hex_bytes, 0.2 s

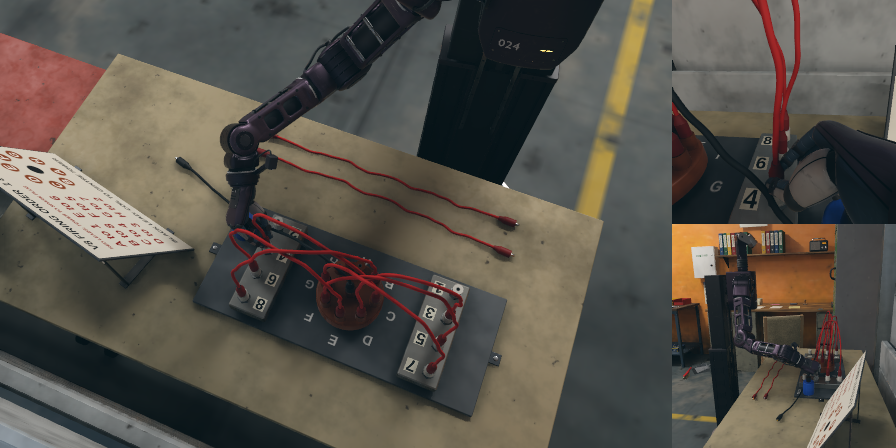R -151 1087 463, 52 75 -41, -59 -3 -80, 3, tips 16 30 103, 14 52 106, 6 38 52, -9 36 47, -18 35 43. Base. Camera 1178, 0 91 41, 100 1 0

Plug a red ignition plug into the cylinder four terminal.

85083B799800800800FFF7E47248957D18D58B58007F383480F7E481D8077FA821800800800
